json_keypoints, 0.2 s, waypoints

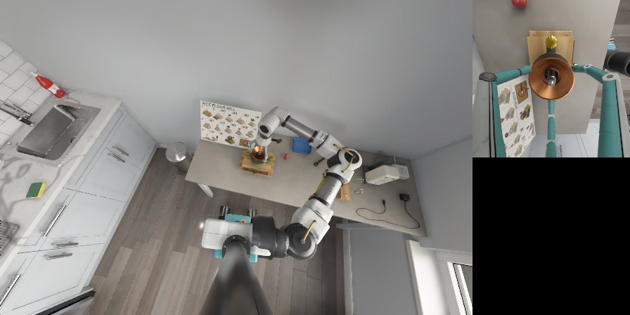R 488 -96 185, -2 0 -100, -80 60 1, 94, tips 0 -53 199, 47 27 200, -46 27 199. Base. Camera 42 -1 1079, 40 5 -91, 11 -99 0
{"arm": {"points": [490.4, -96.0, 305.2, 534.0, -130.6, 184.5, 442.8, -61.7, 185.9], "thumb": [0.0, -53.1, 199.5], "index": [47.5, 27.0, 199.9], "middle": [-45.7, 26.7, 199.4]}, "base": [0.0, 0.0, 0.000]}

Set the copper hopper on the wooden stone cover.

{"arm": {"points": [490.3, -95.5, 302.1, 528.0, -125.6, 181.4, 448.7, -65.6, 182.7], "thumb": [0.0, -47.8, 199.3], "index": [41.5, 23.0, 199.9], "middle": [-41.7, 22.7, 199.4]}}
